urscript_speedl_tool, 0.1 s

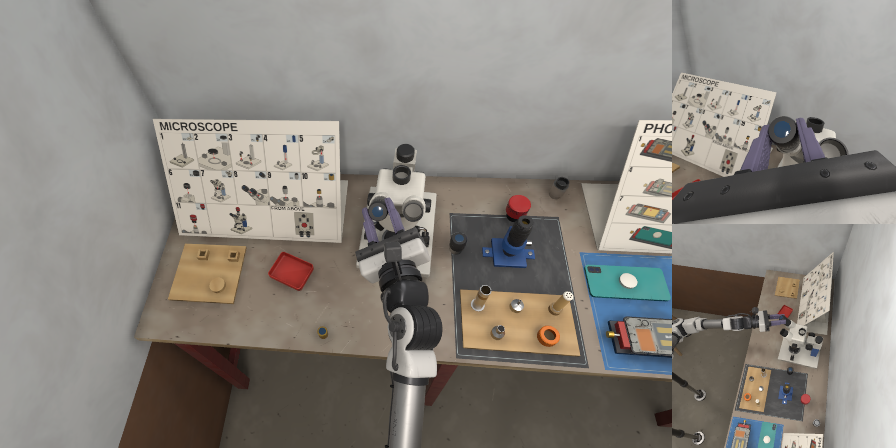R 22 652 426, -19 2 98, 91 -36 19, 34. Base. Camera 924, -7 85 52, 100 8 0

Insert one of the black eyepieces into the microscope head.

speedl(in_tool([0.000, -0.001, -0.007, 0.00, 0.00, 0.00]), a=5)
rq_move(140)
set_base([0.000, 0.000, 0.00])
